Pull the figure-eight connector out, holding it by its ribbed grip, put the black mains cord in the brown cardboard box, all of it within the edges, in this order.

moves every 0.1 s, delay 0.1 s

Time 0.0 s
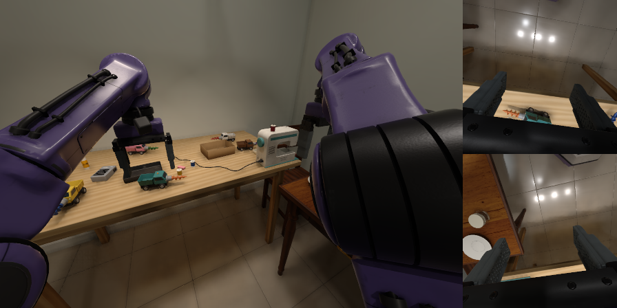C526 R556550341500600500408500461094e526522268 L445559334500600500408500461094e440544261 E476525

hold
R500499500 L500499500e500499500
R500495500e500495500 L500495500e500495500
R500490500e500490500 L500490500e500490500
R500483500e500483500 L500483500e500483500
R500477500e500477500 L500477500e500477500
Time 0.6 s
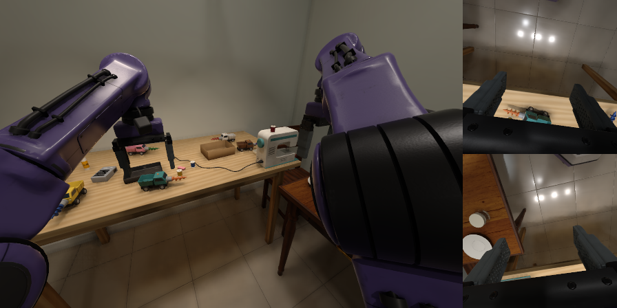C526 R556550341500600500408500461094e526522268 L445559334500600500408500461094e440544261 E476525

R500471499e501473500 L500471500e501476502
R500466499e503470500 L500466500e502478505
R500464500e503469500 L500464500e503477505
R500465500e503468500 L500464500e502474504
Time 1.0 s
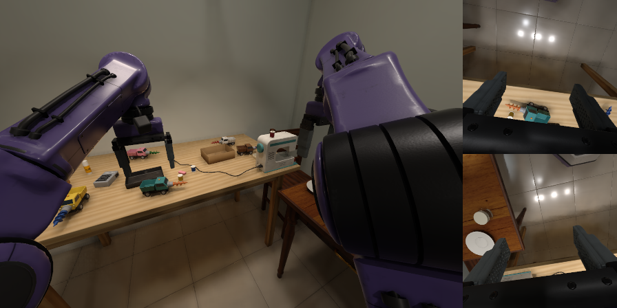C526 R556549341500600500408500461094e527522268 L445558334500600500408500461094e440545262 E476525

R500465500e502468500 L500465500e501471502
R500467500e501468500 L500467500e500469500
R500468500e500469500 L500468500e500468499
R500467500e500468500 L500467501e500468500
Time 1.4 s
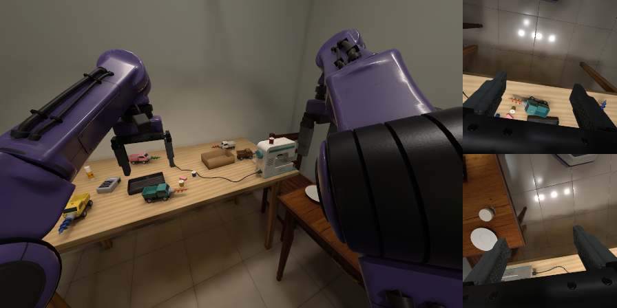C526 R556548341500600500408500461094e527522268 L445558334500600501408500461094e441546262 E476525

R500467500e500468500 L500466501e500468500
R500467500e500468500 L500467501e500468500
R500468499e500468500 L500467500e500468500
R500468499e500468500 L500468500e500468499
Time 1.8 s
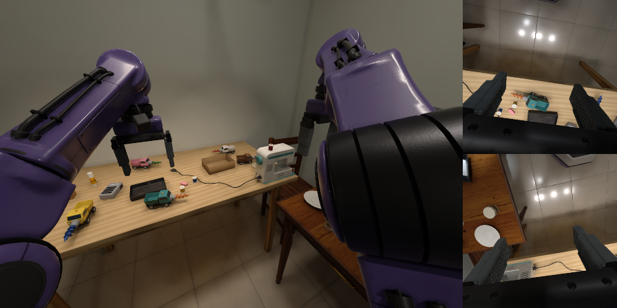C526 R556548341500600500408500461094e527522268 L445558334500600501408500461094e441546262 E476525

R500469500e500469500 L500468501e500467499
R500467500e500468500 L500467501e500468499
R500468500e500469500 L500468501e500467499
R500468500e500468500 L500468500e500467499
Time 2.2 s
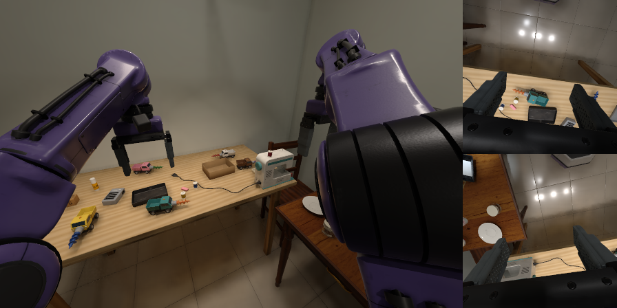C526 R556548341500600500408500461094e527522268 L445558334500600501408500461094e441546262 E476525

R500468500e500468500 L500467500e500468499
R500468500e500468500 L500467500e500468499
R500467500e500468500 L500467500e500468500
R500468499e500468500 L500468501e500467499
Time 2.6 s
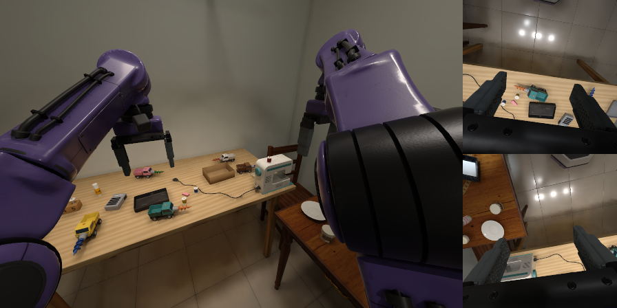C526 R556548341500600500408500461094e527522268 L445558334500600501408500461094e441546262 E476525

R500471499e498469499 L500470501e499465498
R500475500e496471499 L500474501e497460493
R500481500e497477500 L500480500e497468494
R499487500e498485500 L499487500e498478496
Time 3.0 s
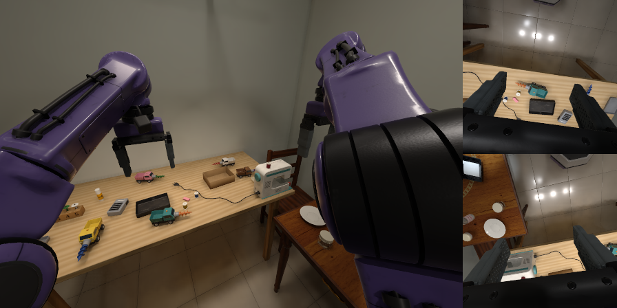C526 R556550341500600500408500461094e526522268 L445559334500600500408500461094e440545261 E476525

Le499490498
hold
hold
hold
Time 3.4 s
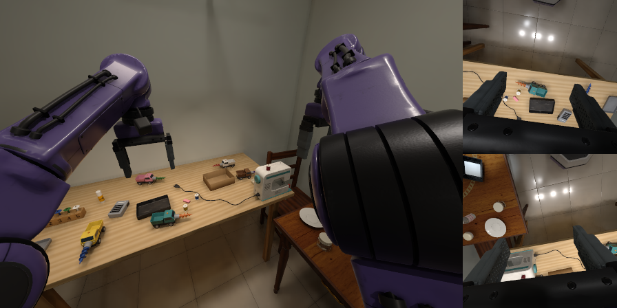C526 R556550341500600500408500461094e526522268 L445559334500600500408500461094e440544261 E476525

hold
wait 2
Le496501501
hold
Le493503502
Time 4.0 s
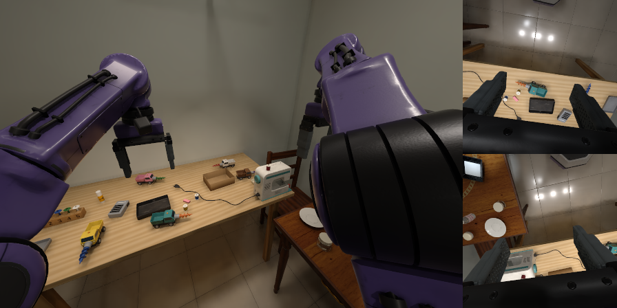C526 R556550341500600500408500461094e526522268 L445559334500600500408500461094e439544261 E476525

hold
hold
hold
hold
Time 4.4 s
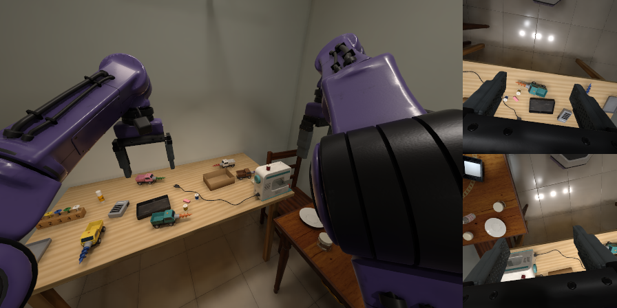C526 R556550341500600500408500461094e526522268 L445559334500600500408500461094e438545261 E476525

hold
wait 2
Re507497496
Re514493493
Re521491490
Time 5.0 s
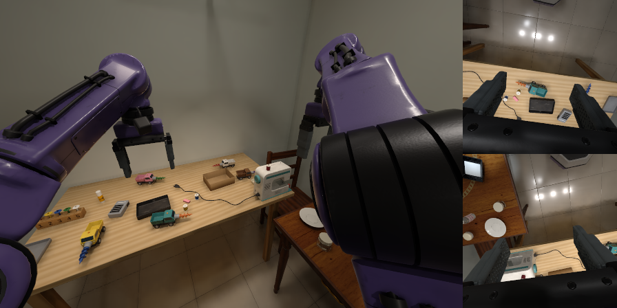C526 R556550341500600500408500461094e527521267 L445559334500600500408500461094e438545261 E476525

Le497501501
Re513495494
hold
hold
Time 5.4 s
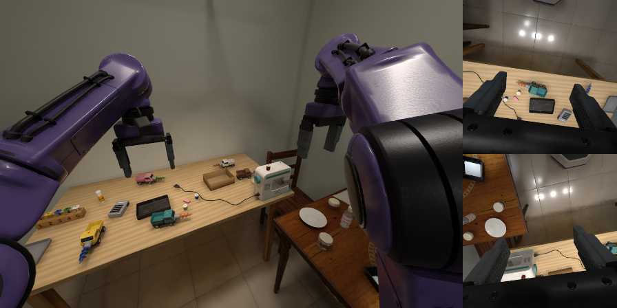C526 R556550341500600500408500461094e532519265 L445559334500600500408500461094e437545262 E476525

hold
hold
hold
B502500497
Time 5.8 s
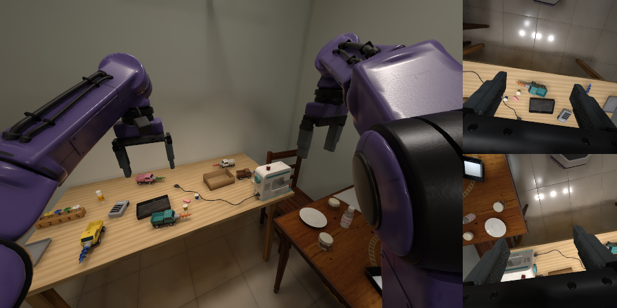C526 R556550341500600500408500461094e532519264 L445559334500600500408500461094e437545262 E476525

B508500488
B517500475
R501501503 L501501503 B527499461
B535498449
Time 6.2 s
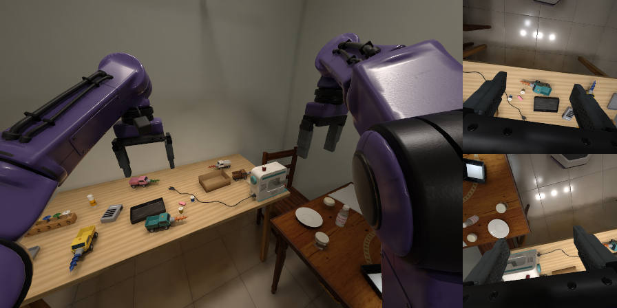C526 R556549341500600501408500461094e532519266 L445558335500600501408500461094e438546263 E476525

R502502504 B542498440
L502501503 B548497433
B553497426
B555496421
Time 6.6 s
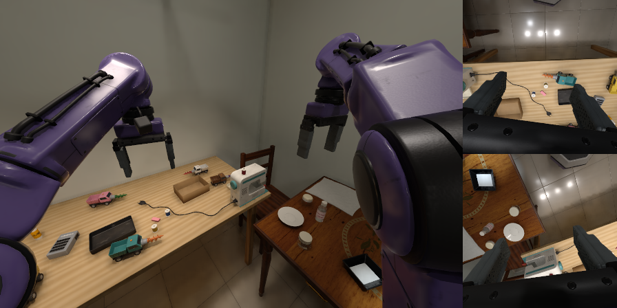C526 R557549341500600500408500461094e533519265 L445559335500600500408500461094e439546262 E476525

B556496420
R502501501 L502501501 B555496421
B553496426
B548497431
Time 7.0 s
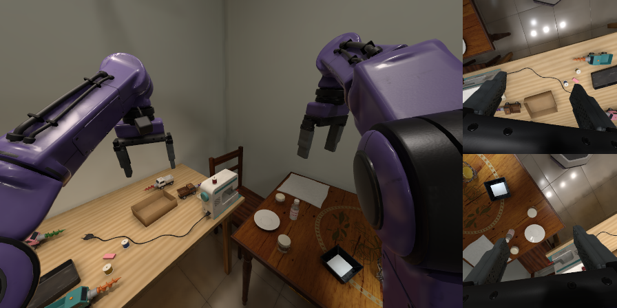C526 R557550341500600500408500461094e533519264 L445559335500600500408500461094e439546262 E476525

L501498498 B543497440
B536498450
R500498497 L500498497 B528498461
B519499474
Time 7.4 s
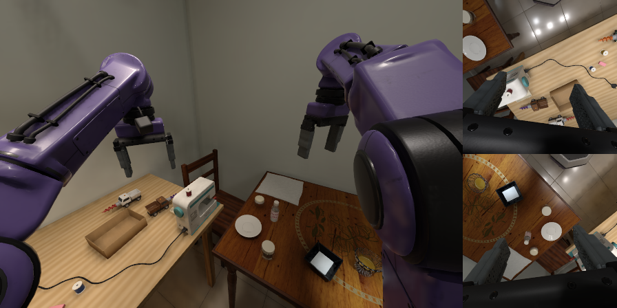C526 R557550341500600500408500461094e532519263 L445559334500600500408500461094e439546261 E476525

R499498497 B510499487
R498498497 L498498496 B507499501
B513499514
B526500527
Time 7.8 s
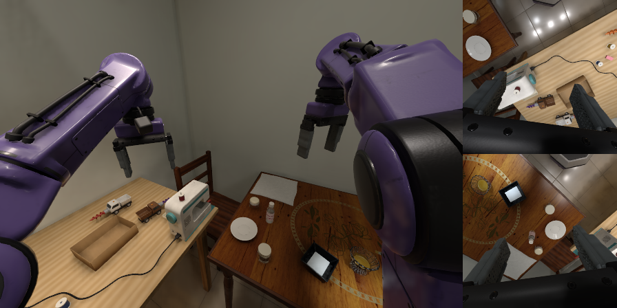C526 R556549341500600500408500461094e531519266 L445558335500600500408500461094e437546263 E476525

R496502505 B539501541
R494503509 L494505508 B550502553
L494504506 B558503560
R495500502 B564503566
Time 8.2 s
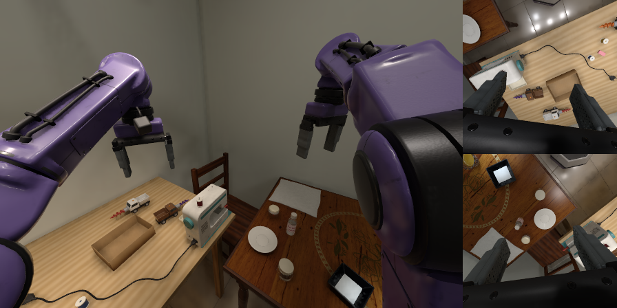C526 R556550341500600500408500461094e532519264 L444559334500600500408500461094e437545261 E476525

B567504568
L499499497 B566504569
B563504566
B557504558
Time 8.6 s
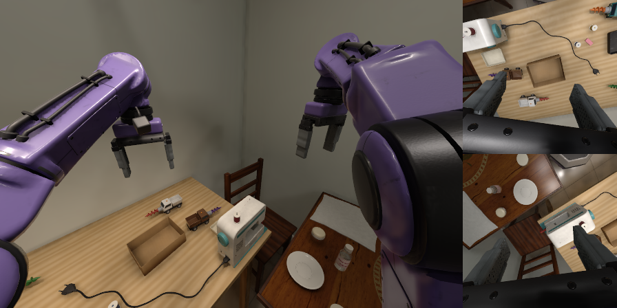C526 R556550341500600500408500461094e532519264 L444559334500600500408500461094e437545261 E476525

B549503550
B538502538
R503498495 B526501525
L504497495 B513501512
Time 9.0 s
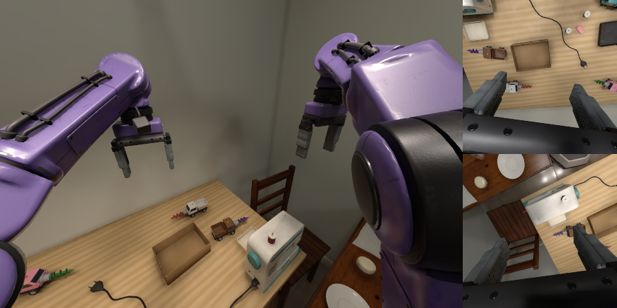C526 R556550341500600500408500461094e533519263 L445559334500600500408500461094e438545260 E476525

R506499495 L505497496
R505499496 L505498497
R503499497
hold
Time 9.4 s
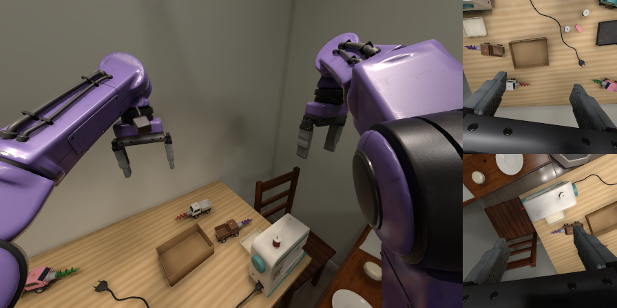C526 R556549341500600500408500461094e532519265 L445559334500600500408500461094e437545262 E476525

hold
hold
hold
hold
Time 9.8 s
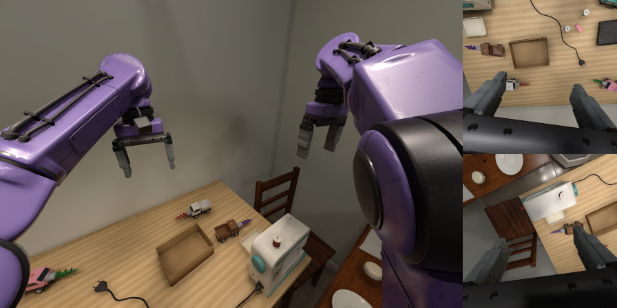C526 R556550341500600500408500461094e533519264 L445559334500600500408500461094e437545261 E476525

B500500500 E504505
E521526
E546557
E569587
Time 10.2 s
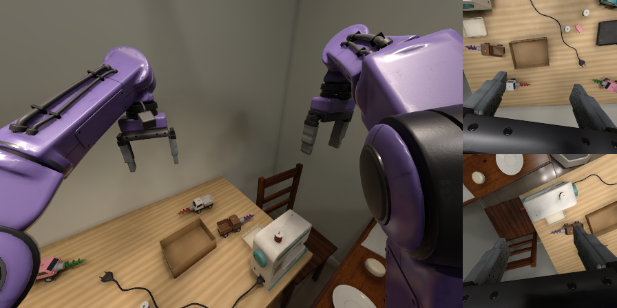C531 R564547337500600500406500467094e535517262 L452557338500600500406500467094e440543265 E480530

E580601
E574593
E552565
hold
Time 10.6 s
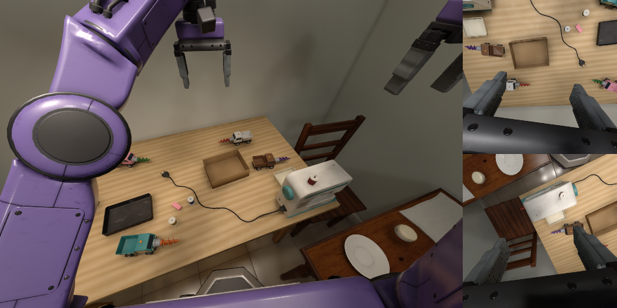C553 R595537314500600500400500497094e545507251 L489546348500600500400500497094e456533283 E498552

hold
hold
hold
hold
hold
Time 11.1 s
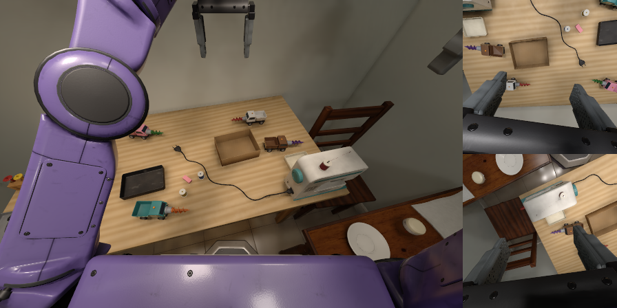C556 R599536311500600500400500501094e546505250 L494545349500600500400500501094e458531285 E500555

R500503502499501500500 L497501499500500501500
R499508505499502500500 L492502497499499503500
R497521513496506499500 L479505493497496507500
R495535521494509498500 L465510488496494510496
R491548529493513498500 L452516484495491514500
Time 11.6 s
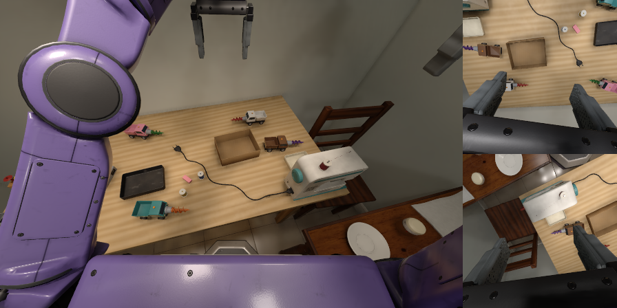C556 R598539313500600498400500504094e545506254 L491546348496600499400496499092e452528284 E500555

R488557534493514498497e490517535 L445522482495490516494
R484561536494515499500e490519536 L444528481495489516500
R482563536495514501494 L446532482496488516493
R478563535497514502500e499515527 L451538483498488515500e460491491
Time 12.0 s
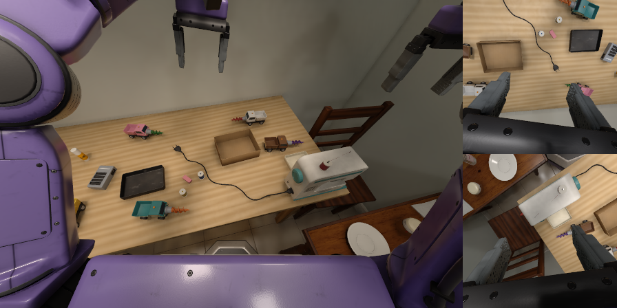C556 R595556323501600490402503519086e543512264 L475553343480598493403480489077e438520280 E500555

R475562535499513504495e506510519 L456543485500487514493e463496493
R470561534502512505500e510505512 L461548487502488513500e465500496
R465560532505511506494e508505510 L467552489503488511493e469504499
R460559530508509507500e505503506 L474556491505489509500
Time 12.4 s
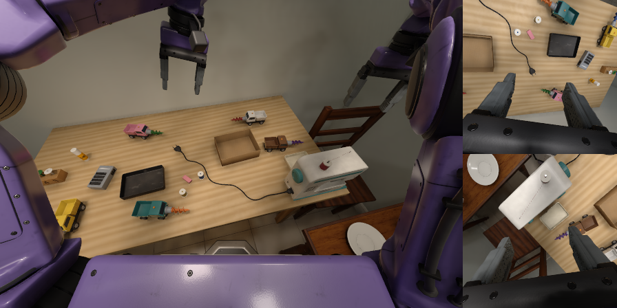C556 R587575334495599489405499532075e545515270 L461566339467594489409465476063e426520278 E500555

R456558528510508508494e503501503 L480558492506489507494
R452556525514508509500e504497498 L486560493507490505500
R449554522516507509493e501496494 L491561493507490503493
R446552517520507509500e501492489 L496562493508490501500
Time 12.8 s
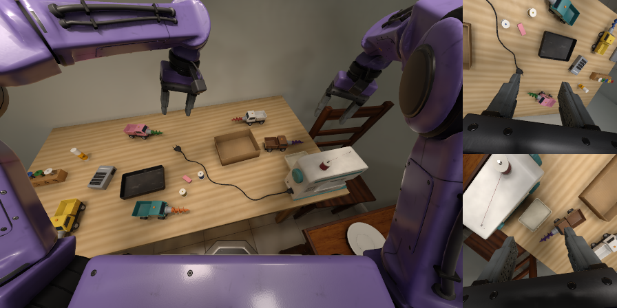C556 R574594343487599500409488540062e546515270 L455584336461592491416460463050e420523280 E500555

R444550512522506509493e498492486 L499562492508489500494
R443547505524507508500e497490483 L502562492509488499500
R444544498524508505493e505489482 L505562491509488498494
R448541490524510502500 L508562490509487496500
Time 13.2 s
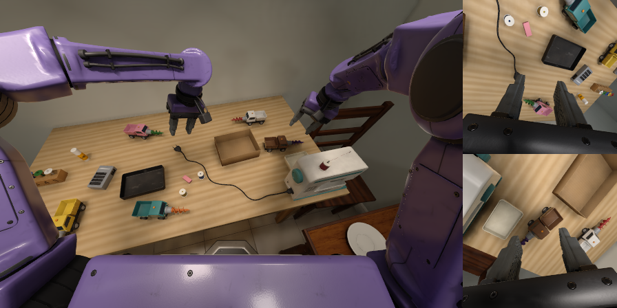C556 R557610347478595523414470542048e545513266 L454604334461592494421464450038e417527283 E500555

R452539483523512499495 L511561489508486494500
R460537475520514496500 L513560487507485493500e498516512
R469535468516517492500e564501508 L514558485507485491500e497517512
R479532464511519490500e553507516 L516558482507484489500e494518512
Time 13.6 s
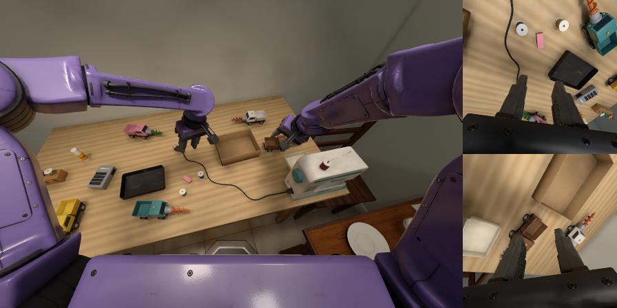C556 R542622343483587547420461544043e556510264 L457623331467594496428472436038e418532287 E500555

R486528462508521488500e522510518 L517557480506483487497e492518510
R492524463505522488500 L517555477506482485500e489519509
R497523463503522487500 L516551475505482483500
R502522464500522487500 L514545475504483482500
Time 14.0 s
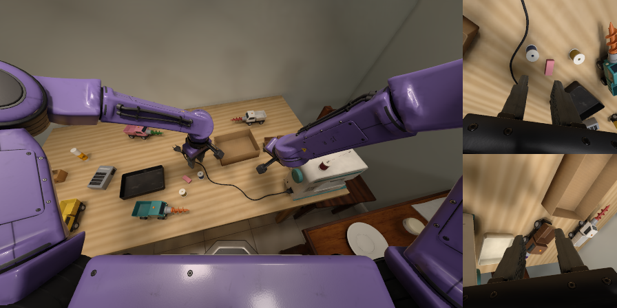C556 R537632331505583555426466559043e558513269 L462640325480598498439486422035e415537290 E500555

R507522464497523487500 L514537477503485482500
R510520466496523488500 L511526482502489486500
R512520466494523488500 L508516488502493491500
R513518467494523488500e480517515 L504507494501496495500
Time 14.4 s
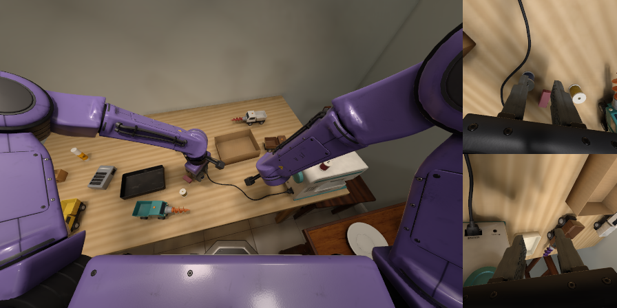C556 R539638321529582549439477576043e546516272 L466652318497600499450498414035e411541291 E500555

R514518467493523488500 L502503497
R515517468492523489500
R516516470492522489500e494521521
R515515471492521490500e502522524
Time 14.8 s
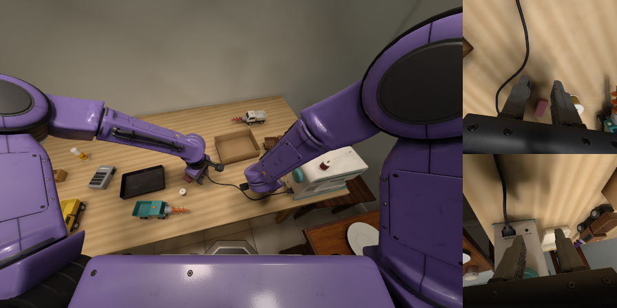C556 R544644311549580533457489590043e542522278 L467653317500600500452500412035e411541291 E500555

R514513474493519491500e504521522
R511509481495515494500e503516516
R507506488497510496500e501510510
R504503494
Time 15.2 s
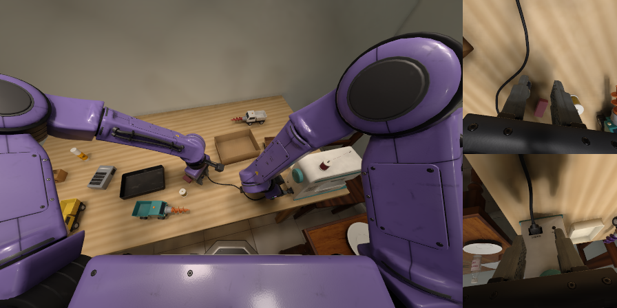C556 R547648303561577517475499597043e543527283 L467653317500600500452500412035e411541291 E500555

hold
hold
hold
R502502500
R505506501500500500495
